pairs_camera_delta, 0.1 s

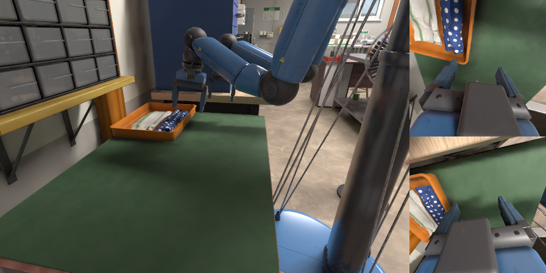R 73 -177 1034, -9 90 42, 98 17 -14, 90. L -60 -110 836, -14 89 43, 97 21 -12, 90. Base. Camera 1129, -1 -91 -41

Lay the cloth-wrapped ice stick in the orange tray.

done
